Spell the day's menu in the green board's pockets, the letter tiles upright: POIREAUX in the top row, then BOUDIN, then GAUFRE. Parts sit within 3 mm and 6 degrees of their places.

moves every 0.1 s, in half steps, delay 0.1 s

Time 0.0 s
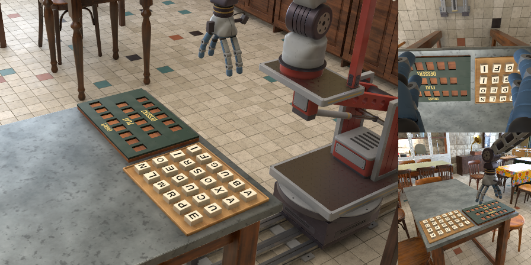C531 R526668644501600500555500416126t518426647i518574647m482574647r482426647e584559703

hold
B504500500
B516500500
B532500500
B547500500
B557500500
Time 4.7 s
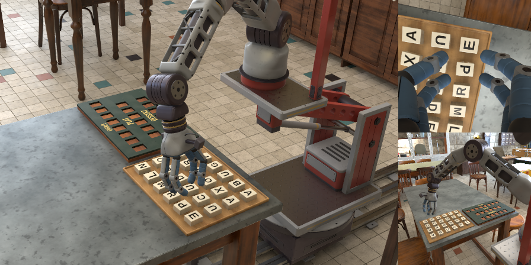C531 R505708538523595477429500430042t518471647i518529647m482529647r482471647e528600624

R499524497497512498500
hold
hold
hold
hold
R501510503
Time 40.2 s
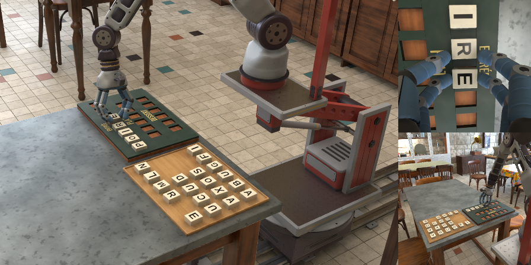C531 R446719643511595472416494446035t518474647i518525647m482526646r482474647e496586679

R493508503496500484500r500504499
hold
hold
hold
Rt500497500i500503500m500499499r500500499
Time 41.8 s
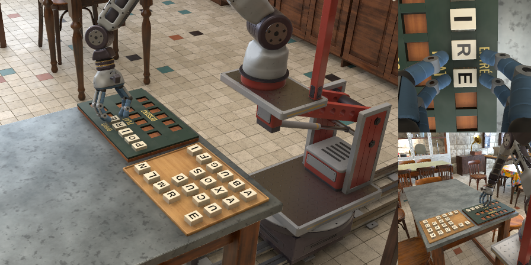C531 R445717643519593469416500446041t518472647i518529647m482529646r482471646e493588680

R559472437
R571484424
R574496419
R575500417
R577500418500498500500
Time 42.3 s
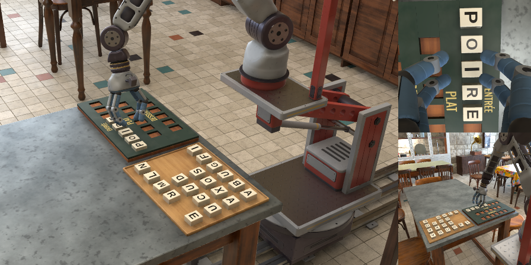C531 R461712626520593470416500446041t518472647i518529647m482529646r482471646e503582673

R578500416
R575500417
R575498417
R577500418500498500500
R577500418
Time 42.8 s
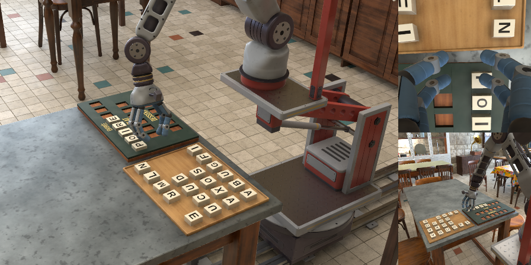C531 R480712605520593470417500445041t518472647i518529647m482529646r482471646e513579661

R575500417
R575500417
R575500417500498500500
R577500418
R575500417
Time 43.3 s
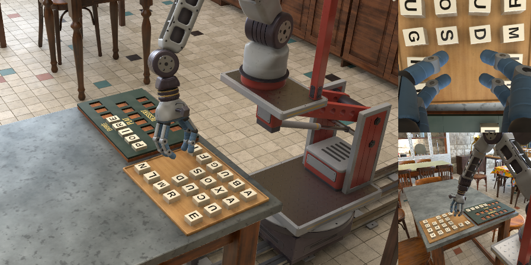C531 R499712584520594471417500444041t518472647i518529647m482529646r482471646e524579650

R575500417
R575498417
R577498418500498500500
R577500418
R575500417
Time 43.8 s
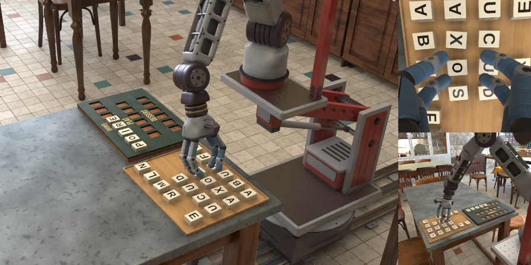C531 R519712564520594472418500443041t518472647i518529647m482529646r482471646e534582639

R573502420
R568510426500498500500
R554518441
R534526462
R517524482
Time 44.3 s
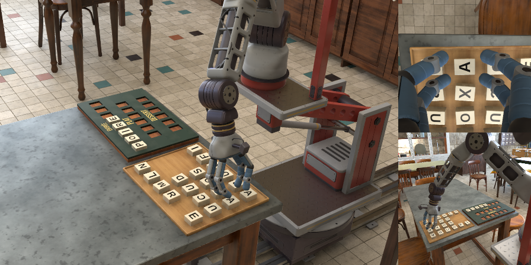C531 R535715546520594473419500442041t518472647i518529647m482529646r482471646e543588628

hold
hold
hold
hold
R498510499
R498520499
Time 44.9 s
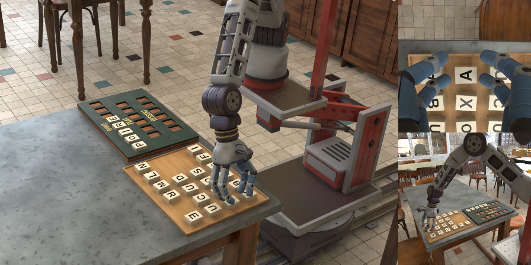C531 R537717545520594472418500442041t518472647i518529647m482529646r482471646e544590625

R498528499
R500524500
R498516499
R500506500
hold
